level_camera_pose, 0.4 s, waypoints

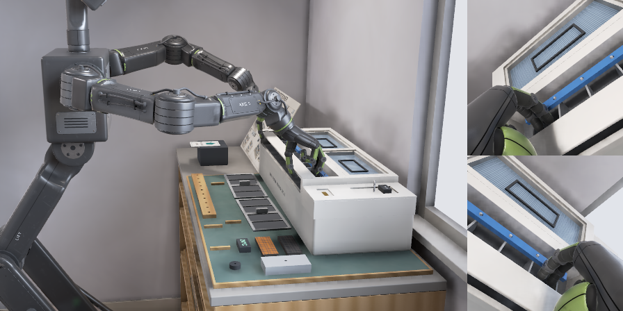R 195 459 1545, 3 100 0, 99 -3 15, 46, tips 15 17 125, 23 77 126, 6 77 125, -10 40 60, -22 39 54. L 133 459 1971, 2 100 1, -99 2 -15, 46, tips 15 -17 125, 24 -77 126, 6 -77 126, -9 -40 60, -21 -40 54. Base. Camera 639, 0 26 97, 100 -1 0
R549615636503600500599497515046t500500500i500500500m500500500r500500500l500500500 L533615743502600501401502485046t500500500i500500500m500500500r500500500l500500500 B500500500

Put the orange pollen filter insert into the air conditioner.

R543606631503600500599497512048t500498500r500500505l501499503 L528605744502600501401502485047t500501500i500499500m500498500r500500504l500501504
